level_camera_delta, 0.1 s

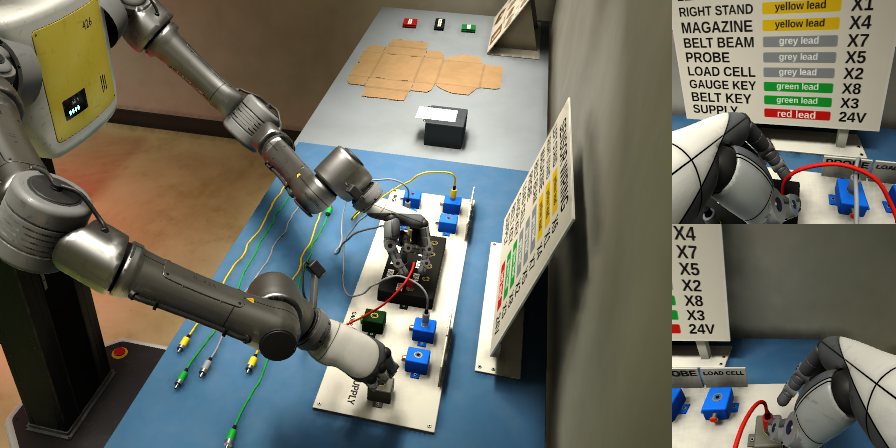R 72 838 800, 30 86 41, 82 -1 -57, 7, tips 16 34 134, 17 67 135, 7 48 70, -11 46 62. L 151 834 1054, 14 84 -53, -98 5 -19, 8, tips 16 -34 134, 18 -68 136, 7 -48 69, -11 -46 61. Base. Camera 926, 0 57 82, 100 -1 0

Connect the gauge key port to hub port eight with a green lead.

R492469490500500500504t499497500i499502500m500499507r500499506 L499461504500500500503t499503500i499498500m499501506r500503508 B500500500
